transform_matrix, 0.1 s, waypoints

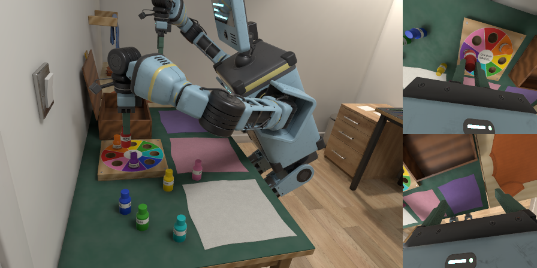R 468 -249 321, 0 0 -100, 0 -100 0, 110. L 593 275 166, 0 0 -100, 7 -100 0, 21. Base. Camera 547 1063 551, -21 -87 -44, -98 19 11
right matrix: 1.000 0.000 0.001 0.468 0.000 -1.000 -0.001 -0.249 0.001 0.001 -1.000 0.321; gripper: 0.110
left matrix: 0.997 0.074 -0.003 0.593 0.074 -0.997 0.005 0.275 -0.003 -0.005 -1.000 0.166; gripper: 0.021
base: 0.000 0.000 0.000

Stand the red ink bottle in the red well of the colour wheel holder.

right matrix: 1.000 0.000 0.001 0.468 0.000 -1.000 0.000 -0.249 0.001 0.000 -1.000 0.321
left matrix: 0.999 0.051 0.002 0.633 0.051 -0.999 0.004 0.228 0.002 -0.003 -1.000 0.164; gripper: 0.016
base: -0.001 0.000 0.000
